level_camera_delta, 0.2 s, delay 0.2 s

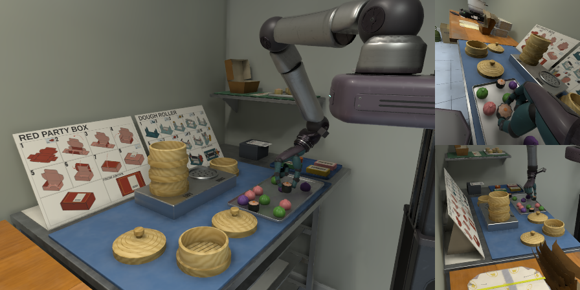R 236 389 951, -2 95 -32, -99 -6 -11, 18, tips 15 23 124, 15 69 125, 6 43 69, -10 41 61, -22 41 55. Base. Camera 471, 0 26 97, 100 -1 0

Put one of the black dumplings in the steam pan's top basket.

R402435496499502500485t500503499i500497499m500500500r500500500l500500500
